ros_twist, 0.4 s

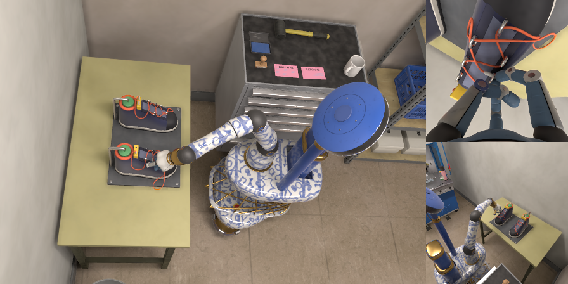R 613 165 137, 54 -15 -83, 4 99 -15, 13, tips 0 28 101, 7 2 134, -7 1 134. Base. Camera 627 930 1962, -14 -44 -89, -99 -2 17

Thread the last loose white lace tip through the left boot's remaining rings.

twist: {linear: {x: -0.013, y: 0.059, z: 0.011}, angular: {x: -0.02, y: 0.02, z: 0.03}}
gripper: {position: 0.008}
thumb: {thumb_x: 0.000, thumb_y: 0.000, thumb_z: 0.000}
index: {index_x: 0.000, index_y: 0.000, index_z: 0.000}
middle: {middle_x: 0.000, middle_y: 0.000, middle_z: 0.000}
cmd_vel: {linear: {x: 0.000, y: 0.000}, angular: {z: -0.003}}
